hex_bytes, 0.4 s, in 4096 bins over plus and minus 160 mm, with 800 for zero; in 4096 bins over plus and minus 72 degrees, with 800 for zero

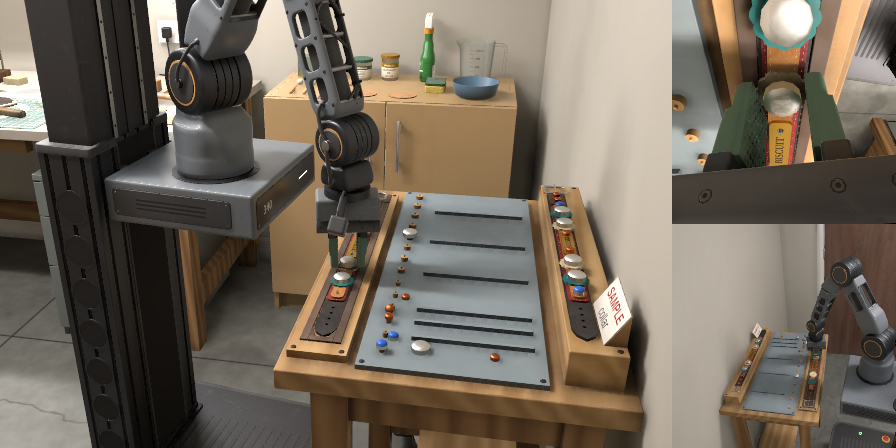R 14 495 993, 0 100 0, -100 0 -4, 30. Base. Camera 528, 0 41 91, 100 1 0

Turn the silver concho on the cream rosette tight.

7FE8008007FF800726D9E800800800
